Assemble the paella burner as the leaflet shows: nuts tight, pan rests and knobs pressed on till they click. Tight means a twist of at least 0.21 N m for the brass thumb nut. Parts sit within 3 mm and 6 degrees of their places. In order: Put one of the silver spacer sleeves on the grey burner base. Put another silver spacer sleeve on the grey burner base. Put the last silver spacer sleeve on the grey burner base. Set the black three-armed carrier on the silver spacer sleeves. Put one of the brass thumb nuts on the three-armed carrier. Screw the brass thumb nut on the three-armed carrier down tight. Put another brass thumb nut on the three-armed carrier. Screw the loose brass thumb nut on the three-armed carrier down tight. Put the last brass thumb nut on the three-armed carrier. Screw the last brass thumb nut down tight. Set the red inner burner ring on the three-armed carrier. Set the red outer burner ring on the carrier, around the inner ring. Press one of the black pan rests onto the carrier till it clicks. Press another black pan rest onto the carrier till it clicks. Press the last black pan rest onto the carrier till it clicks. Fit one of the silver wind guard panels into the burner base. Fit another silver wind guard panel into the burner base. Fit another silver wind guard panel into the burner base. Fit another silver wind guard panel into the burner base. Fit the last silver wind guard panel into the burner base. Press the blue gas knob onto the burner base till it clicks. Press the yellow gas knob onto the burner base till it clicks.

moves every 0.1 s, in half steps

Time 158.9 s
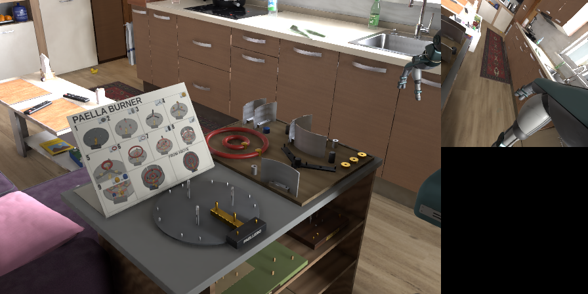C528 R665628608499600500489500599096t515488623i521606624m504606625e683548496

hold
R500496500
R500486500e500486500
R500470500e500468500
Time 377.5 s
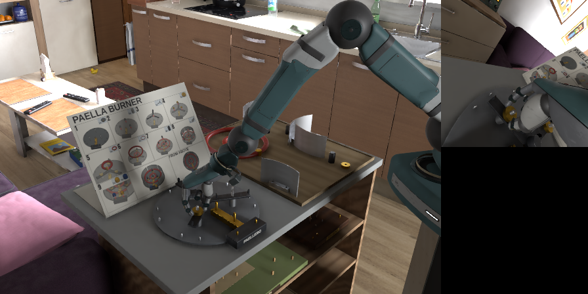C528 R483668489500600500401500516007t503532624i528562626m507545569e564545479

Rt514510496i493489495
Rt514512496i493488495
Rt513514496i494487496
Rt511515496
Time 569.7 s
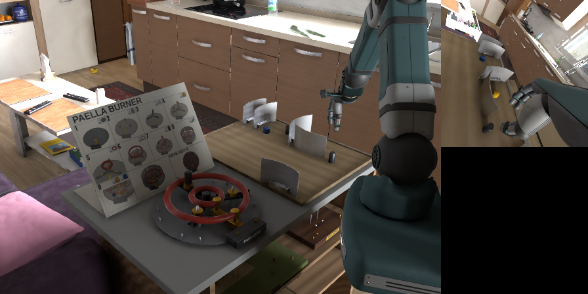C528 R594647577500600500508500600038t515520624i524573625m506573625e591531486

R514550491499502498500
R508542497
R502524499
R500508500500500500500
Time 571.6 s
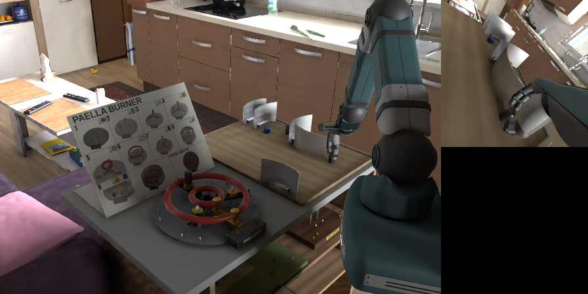C528 R596673576500600500509500600033t515523624i524571625m506571625e593545502

hold
Ri500495500m500496500
Rt500504500i500495500m500496500
Rt500504500i500495500m500496500
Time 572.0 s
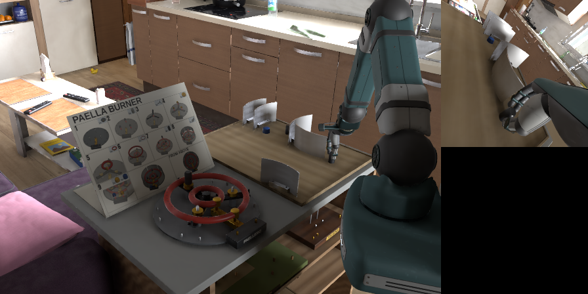C528 R596673576500600500509500600022t515528624i524565626m506566625e593545502

Rt500504500i500495500m500496500
Rt500499500i500499500m500496500
Rm500496501
R500502500m500496500
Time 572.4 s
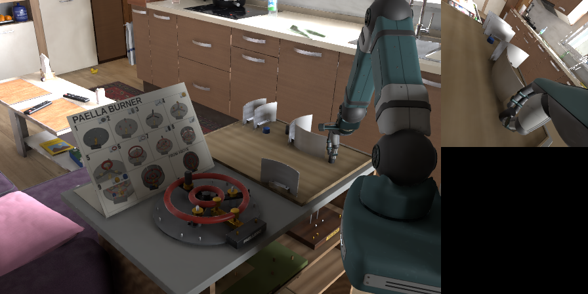C528 R596673576500600500509500600018t515529625i524563626m506561625e593545502

Rt500504499i500497499m500499499
Rt501512497i499494498m500497498
Rt501513497i499494498
Rt501513497i499493498m500495498
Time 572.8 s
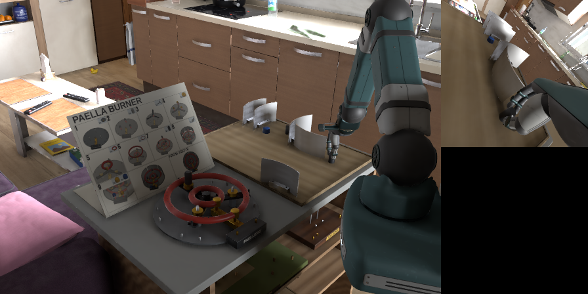C528 R596673576500600500509500600015t515531624i524562625m506560625e593545502

R500486500i499492498
R500462500
R500434500
R500416500t501512496
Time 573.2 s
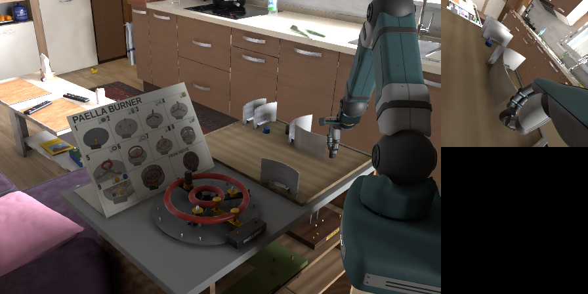C528 R596666576500600500509500600015t515531624i524561626m507560625e593541498

R494406494t501514496m499494498
R485400486498498501500
R465414472500494500500t501515495i498491497m500493497
R439442454500488500500t502517494i498490496
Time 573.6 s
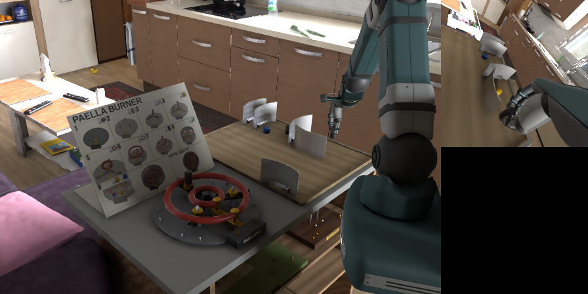C528 R592647573500600500507500600014t515532624i524561626m506560625e590530485

R419472440500484500500t502518494m500492496
R411490434498480501500
R408498433498480501500
R408502433498478501500
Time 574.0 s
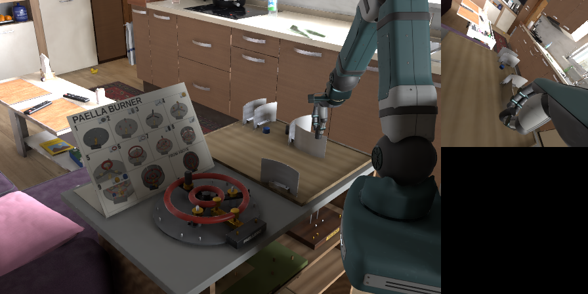C528 R576643560500600500494500600014t515532624i524561625m506560625e585524474

R408502433500476500500
R406500432500476500500
R406500432498476501500
R405502430498474501500
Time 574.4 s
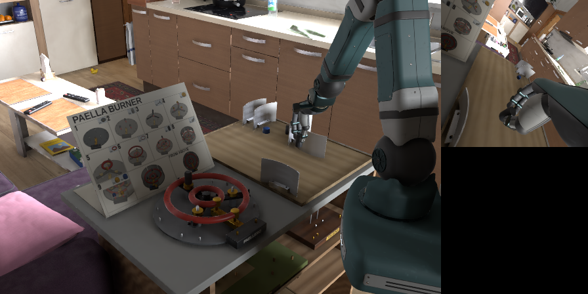C528 R558643546500600500477500597014t515532624i524561625m506559625e580520467

R406502432498474501500
R403500430501472502500
R403500430501472502500
R403500430498470501500
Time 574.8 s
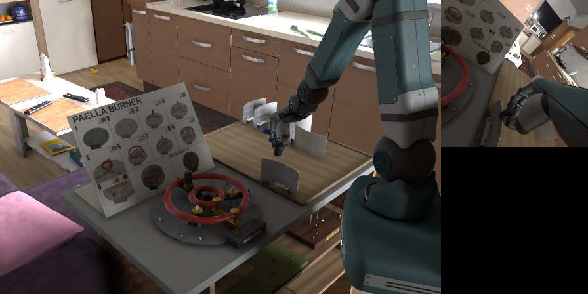C528 R540643532500600501458499591014t516532624i524561625m506559625e576519461

R403500430498470501500
R404502428498470501500
R404502426499470503500
R402500427499470503500
